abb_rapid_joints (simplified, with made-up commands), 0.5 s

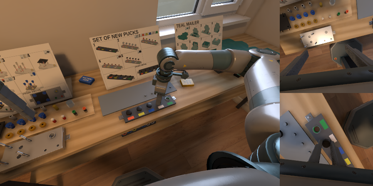R joints 76 52 -83 128 -99 93 21, 471 -237 793, 0 0 -100, -82 57 0, 28. L joints 110 63 -80 135 116 -102 77, 388 296 1015, 0 0 -100, 0 -100 0, 128. Torso joints 592. Camera 129 -23 1314, 62 -19 -76, -29 -96 0
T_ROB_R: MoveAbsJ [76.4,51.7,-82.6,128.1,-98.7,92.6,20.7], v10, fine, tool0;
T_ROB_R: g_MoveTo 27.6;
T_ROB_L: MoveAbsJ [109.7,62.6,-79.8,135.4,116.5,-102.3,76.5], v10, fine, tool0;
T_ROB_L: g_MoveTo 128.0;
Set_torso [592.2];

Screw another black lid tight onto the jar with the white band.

T_ROB_R: MoveAbsJ [74.3,51.1,-81.0,127.8,-99.7,93.4,49.7], v20, fine, tool0;
T_ROB_R: g_MoveTo 17.5;
T_ROB_L: MoveAbsJ [109.6,62.6,-79.9,135.3,116.4,-102.3,76.5], v10, fine, tool0;
